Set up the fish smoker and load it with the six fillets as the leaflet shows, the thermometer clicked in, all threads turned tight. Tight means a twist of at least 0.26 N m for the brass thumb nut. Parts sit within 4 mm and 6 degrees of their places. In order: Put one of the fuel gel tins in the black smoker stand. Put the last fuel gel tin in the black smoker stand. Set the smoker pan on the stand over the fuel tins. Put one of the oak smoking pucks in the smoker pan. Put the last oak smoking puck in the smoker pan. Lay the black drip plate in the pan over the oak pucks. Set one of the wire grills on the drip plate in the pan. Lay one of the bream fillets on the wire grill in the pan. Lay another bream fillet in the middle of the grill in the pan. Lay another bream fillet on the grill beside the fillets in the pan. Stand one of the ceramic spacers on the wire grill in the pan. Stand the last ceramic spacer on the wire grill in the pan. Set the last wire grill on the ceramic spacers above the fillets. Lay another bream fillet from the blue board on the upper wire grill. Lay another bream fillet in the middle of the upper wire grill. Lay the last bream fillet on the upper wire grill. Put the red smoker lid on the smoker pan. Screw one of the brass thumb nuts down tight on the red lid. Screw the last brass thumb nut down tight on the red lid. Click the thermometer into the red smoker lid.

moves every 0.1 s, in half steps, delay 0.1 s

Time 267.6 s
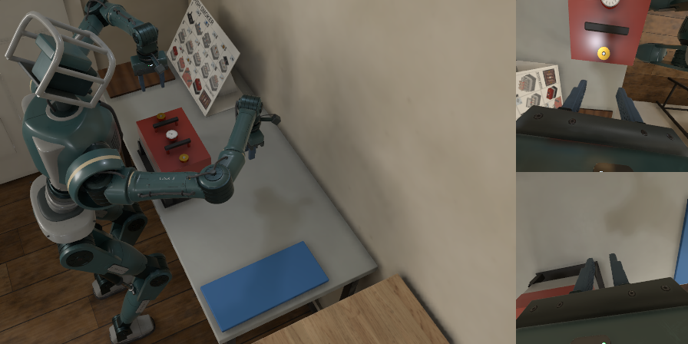C551 R506834537500600500545500411028e483782466 L422814591498600501406499466055e376777646

hold
hold
hold
hold
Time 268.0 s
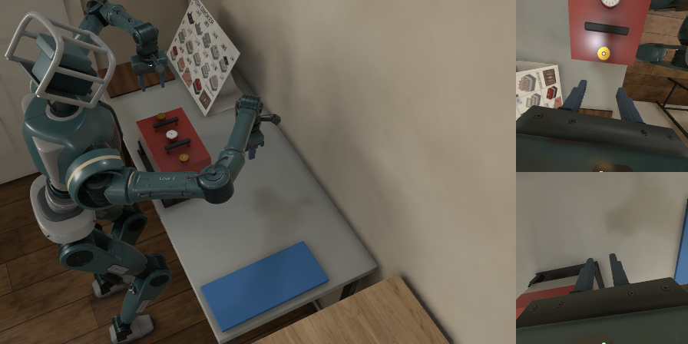C551 R505834537500600500545500411028e483782466 L422814591498600501406499466055e376777646

done
